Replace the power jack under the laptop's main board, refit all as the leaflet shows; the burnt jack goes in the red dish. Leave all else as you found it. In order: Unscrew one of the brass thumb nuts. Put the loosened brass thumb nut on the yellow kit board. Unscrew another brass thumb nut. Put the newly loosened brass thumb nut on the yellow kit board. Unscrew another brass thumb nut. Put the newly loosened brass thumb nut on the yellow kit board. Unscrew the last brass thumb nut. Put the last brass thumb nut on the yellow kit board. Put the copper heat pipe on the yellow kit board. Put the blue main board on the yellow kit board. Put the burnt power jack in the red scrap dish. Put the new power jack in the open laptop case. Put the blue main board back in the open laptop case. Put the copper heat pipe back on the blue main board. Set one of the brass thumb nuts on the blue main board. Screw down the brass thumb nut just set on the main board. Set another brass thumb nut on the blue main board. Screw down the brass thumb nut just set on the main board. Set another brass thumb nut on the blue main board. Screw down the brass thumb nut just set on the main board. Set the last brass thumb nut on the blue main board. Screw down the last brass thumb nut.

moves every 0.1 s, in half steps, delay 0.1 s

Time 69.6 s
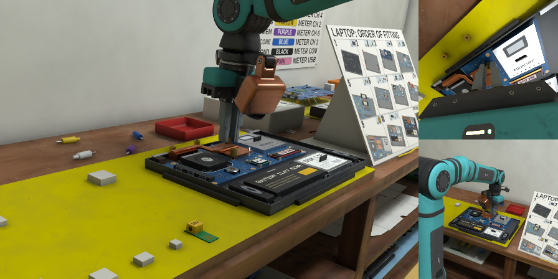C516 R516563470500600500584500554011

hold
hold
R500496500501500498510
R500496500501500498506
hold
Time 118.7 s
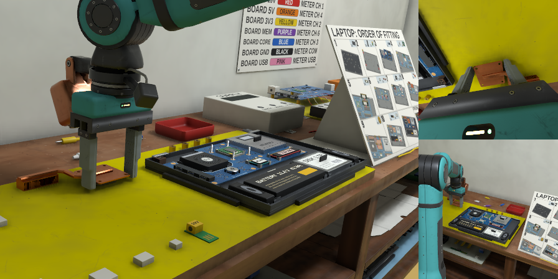C516 R471569420500600499437500423068

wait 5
R503496500
hold
hold
R501498502
hold
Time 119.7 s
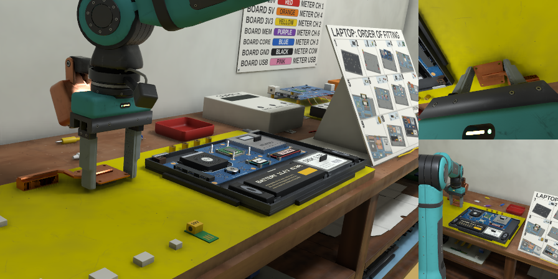C516 R471569420500600499437500423066

hold
R503486500
R503474500
R507464502
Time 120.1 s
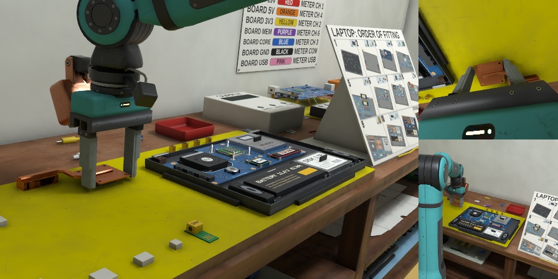C516 R471567420500600499437500423066

R513464510
R530468527
R550474545500500500481
R569482562
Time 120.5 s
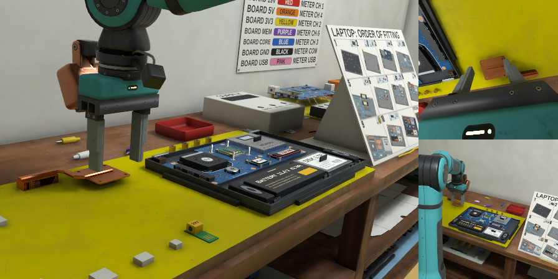C516 R475562424500600499437500423066

R581490571
R586496577
R589498580
R589498580
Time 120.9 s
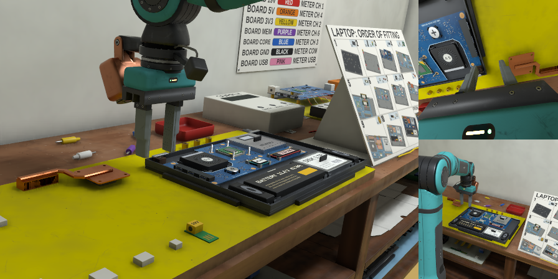C516 R492561439500600499437499423047

R589498580
R587498578
R587498578
R582498572
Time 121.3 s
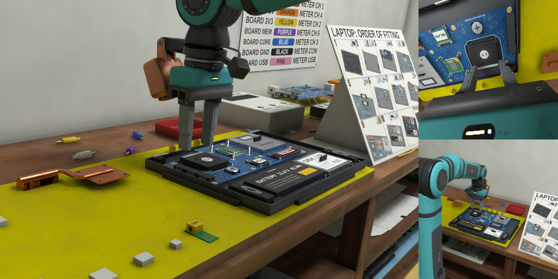C516 R505561451500600499437499423047

R570498564
R555500548
R539500535
R524500519
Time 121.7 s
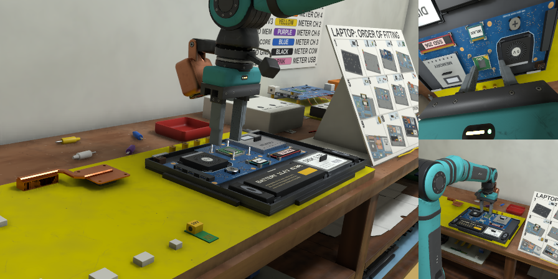C516 R516561461500600499437499423047

hold
hold
hold
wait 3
R500498497
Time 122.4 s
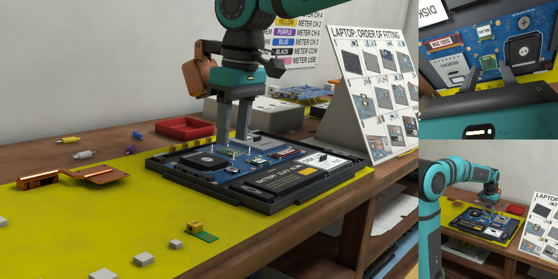C516 R517561462500600499437500423047

hold
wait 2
R502506499
R502516499
R502524499
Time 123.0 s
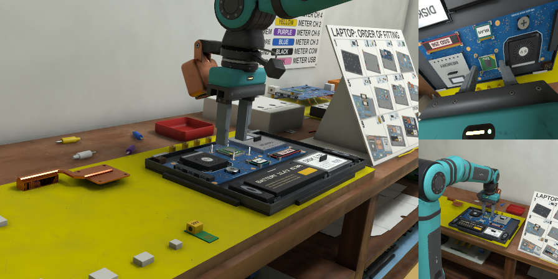C516 R517562462500600499437500423047

R502524499
R502518499
R502512499
hold
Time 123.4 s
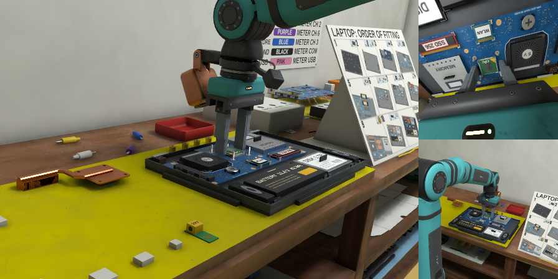C516 R517566462500600499437500423047

hold
R502500499501500502479
hold
hold
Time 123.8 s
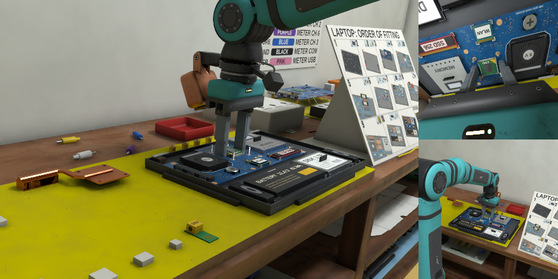C516 R517566462500600500437500423037

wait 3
R500488497
R500476497
R500464497
R500462497
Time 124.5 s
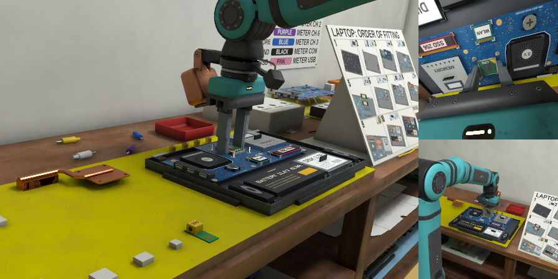C516 R517564462499600500437500423037

R494472487
R484482471
R469490450
R459494430
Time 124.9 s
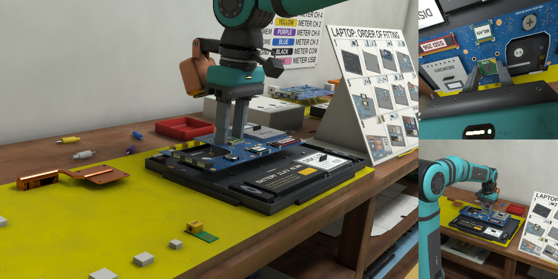C516 R514560458500600500437500423037

R447496414
R439496400
R434496394
R433496392
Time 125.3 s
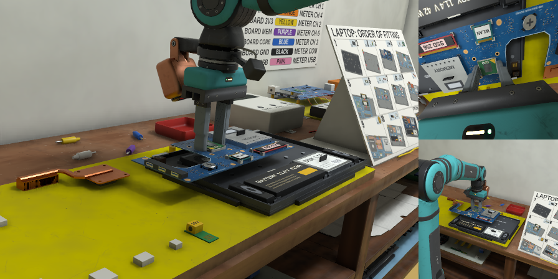C516 R504560441500600501437500423037

R433498392
R433498390
R433498390
R434496391
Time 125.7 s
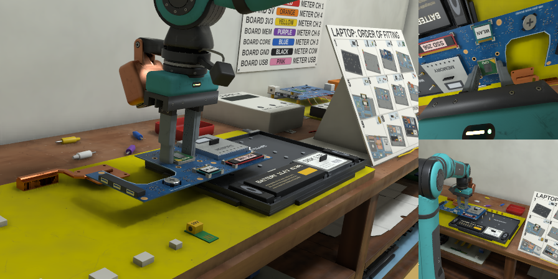C516 R492560422500600501437500423037

R433496392
R434498394
R440502402
R449508415
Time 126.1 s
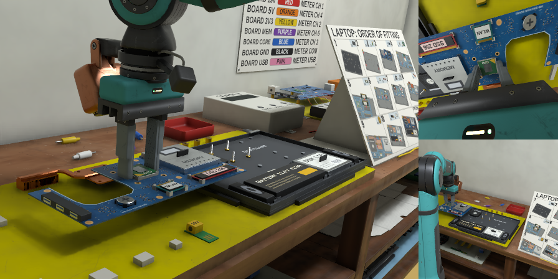C516 R480560404500600501437500423037

R465520441
R479528465
R490528485
R499524496
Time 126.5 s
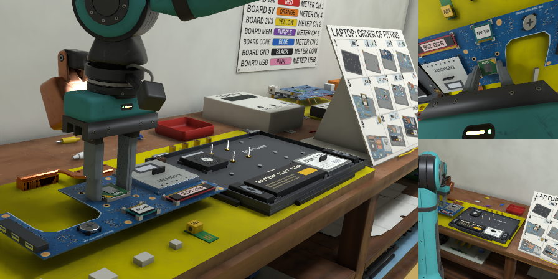C516 R475565395500600500437500423037

R503520500
R503516500
R501512502
R501506502
